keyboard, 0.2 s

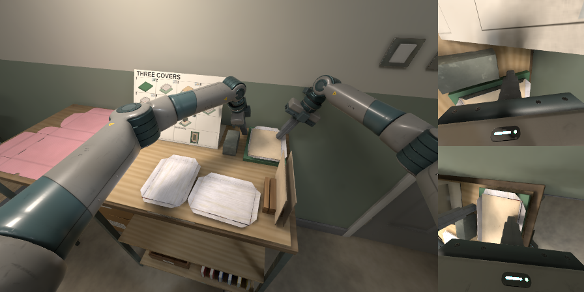R 270 483 622, -41 91 10, 88 42 -22, 0. L 119 491 663, 27 92 28, 16 -33 93, 0. Base. Camera 535, 0 66 75, 100 0 0

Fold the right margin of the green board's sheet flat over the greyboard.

R> f3 L> d3 r3 s1
